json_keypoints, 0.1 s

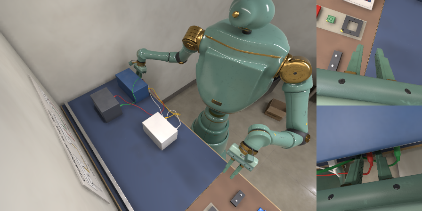R 111 -652 864, 31 -10 -95, -27 -96 1, 24. L 485 205 1015, 64 -11 -76, -17 -99 0, 24. Base. Camera 841 116 1778, -50 -39 -77, -58 81 -3
{"right": {"points": [73.6, -640.7, 977.7, 117.2, -630.8, 864.2, 105.1, -673.5, 864.5]}, "left": {"points": [409.1, 218.9, 1106.8, 481.6, 183.6, 1015.2, 489.0, 227.3, 1015.0]}, "base": [0.0, 0.0, 0.000]}

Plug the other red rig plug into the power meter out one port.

{"right": {"points": [63.9, -638.3, 1018.4, 107.6, -628.2, 904.9, 95.5, -671.0, 905.1]}, "left": {"points": [409.0, 219.0, 1106.8, 481.5, 183.7, 1015.2, 489.0, 227.4, 1015.0]}, "base": [0.1, 0.0, 0.000]}
